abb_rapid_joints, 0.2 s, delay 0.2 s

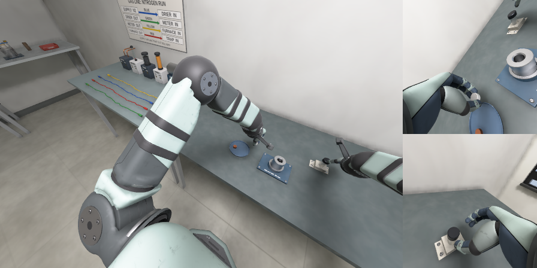R joints 121 8 13 79 26 5 52, 694 -255 98, 43 29 -85, 54 -84 -1, 42, tips 13 12 104, 20 66 105, 6 66 105, -8 34 55. L joints 130 0 25 95 19 3 -3, 595 64 103, 2 -3 -100, -99 13 -3, 12, tips 13 -26 104, 20 -51 105, 5 -51 105, -9 -36 47. Torso joints 729. Camera 119 46 610, 54 39 -75, 58 -81 0
T_ROB_R: MoveAbsJ [120.6,7.9,12.7,78.5,26.4,5.3,52.5], vmax, fine, tool0;
T_ROB_R: g_MoveTo 41.6;
T_ROB_R: Set_thumb [12.6,12.1,104.2];
T_ROB_R: Set_index [20.0,66.2,105.5];
T_ROB_R: Set_middle [5.8,66.5,105.0];
T_ROB_R: Set_ring [-8.3,33.7,55.2];
T_ROB_L: MoveAbsJ [130.5,-0.4,25.5,94.7,19.5,2.5,-2.8], vmax, fine, tool0;
T_ROB_L: g_MoveTo 12.0;
T_ROB_L: Set_thumb [12.8,-26.2,104.4];
T_ROB_L: Set_index [20.3,-50.5,105.3];
T_ROB_L: Set_middle [5.1,-51.0,104.9];
T_ROB_L: Set_ring [-8.8,-35.9,46.8];
Set_torso [729.2];

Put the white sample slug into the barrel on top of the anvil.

T_ROB_R: MoveAbsJ [120.5,7.9,12.7,78.5,26.4,5.3,52.5], vmax, fine, tool0;
T_ROB_R: g_MoveTo 41.8;
T_ROB_R: Set_thumb [12.7,11.9,104.2];
T_ROB_R: Set_index [20.0,66.4,105.4];
T_ROB_R: Set_middle [5.8,66.5,104.9];
T_ROB_R: Set_ring [-8.3,33.8,54.9];
T_ROB_L: MoveAbsJ [128.8,-6.5,31.1,87.4,16.8,-2.8,-10.0], vmax, fine, tool0;
T_ROB_L: g_MoveTo 0.1;
T_ROB_L: Set_thumb [13.7,-39.8,100.5];
T_ROB_L: Set_index [19.0,-43.9,103.2];
T_ROB_L: Set_middle [5.4,-46.0,102.3];
T_ROB_L: Set_ring [-8.8,-36.0,46.5];
